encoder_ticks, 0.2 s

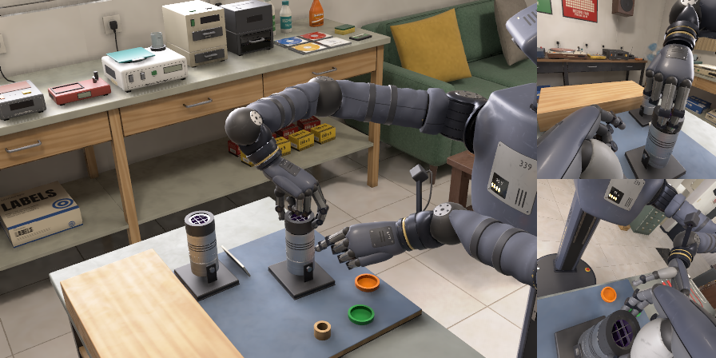R joints 101 30 -92 67 134 -101 -92, 534 -143 168, 0 0 -100, -71 71 0, 56, tips 15 9 125, 24 81 125, 7 80 126, -10 40 66, -21 39 59. L joints 98 39 -102 127 28 -45 129, 492 -40 147, 10 -72 -68, -98 5 -19, 58, tips 15 3 124, 15 -97 126, 6 -44 74, -10 -41 66, -21 -39 60. Torso joints 626. Camera 987 809 814, -33 -82 -47, -92 40 -5
3195,2393,1006,2805,3577,901,998,56,15,9,125,24,81,125,7,80,126,-10,40,66,-21,39,59,3164,2495,884,3490,2362,1534,3511,58,15,3,124,15,-97,126,6,-44,74,-10,-41,66,-21,-39,60,626

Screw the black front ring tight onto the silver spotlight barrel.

3219,2495,984,2943,3567,1105,1259,39,17,36,121,23,71,124,6,69,122,-10,40,64,-21,39,57,3166,2497,885,3492,2364,1533,3511,58,15,4,124,15,-97,126,6,-44,74,-10,-41,66,-21,-39,60,625
